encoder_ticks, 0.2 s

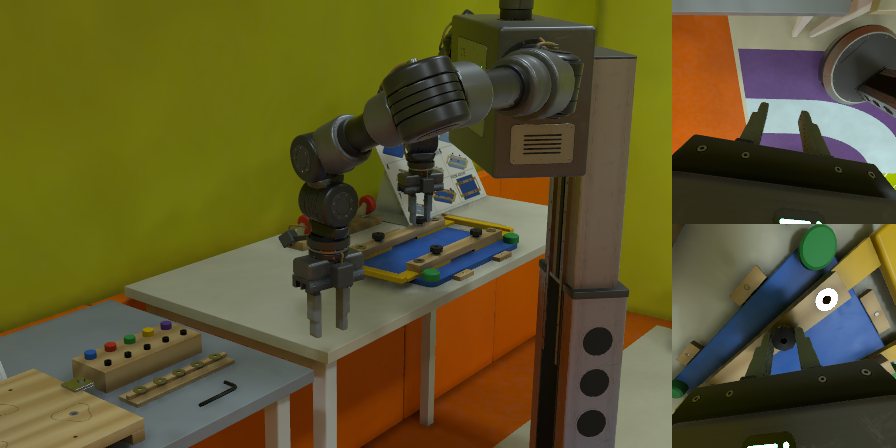R joints 74 108 -130 124 -38 -23 168, 113 -546 62, 0 0 -100, -96 -27 0, 30. L joints 97 50 -122 113 -64 -6 -88, 450 361 143, 0 0 -100, -85 -53 -1, 43. Torso joints 851. Base. Camera 602 1794 727, -11 -96 -28, -99 12 0
2890,3272,564,3462,1618,1783,3957,30,3157,2616,656,3330,1324,1983,1045,43,851,0,0,2048

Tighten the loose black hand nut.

2890,3271,564,3462,1618,1782,3960,21,3157,2616,656,3329,1324,1984,1044,43,851,0,0,2048
